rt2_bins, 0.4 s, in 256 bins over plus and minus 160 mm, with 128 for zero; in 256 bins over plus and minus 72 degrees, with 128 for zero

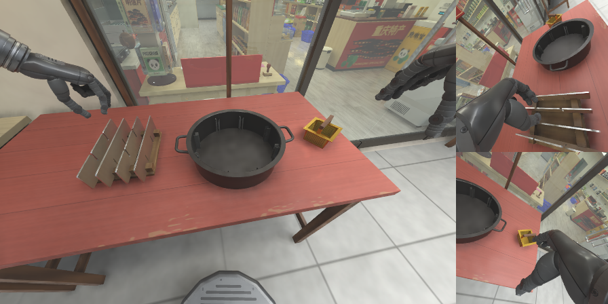R 431 -328 280, 0 0 -100, 100 0 0, 96, tips 15 -12 123, 21 106 124, 4 106 125, -13 107 122, -28 104 102. L 536 362 211, -1 0 -100, -63 77 1, 23, tips 15 -26 124, 24 -63 126, 6 -66 125, -10 -40 66, -21 -39 60. Base. Camera 179 1 436, 68 1 -74, 1 -100 0

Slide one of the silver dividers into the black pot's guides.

0 128 128 128 128 128 128 0 128 128 128 128 128 128 128 128 128 128 128 128 128 128 128 139 122 99 127 128 99 234 128 122 127 128 128 128 128 130 127 128 128 127 128 128 127 128 128 128
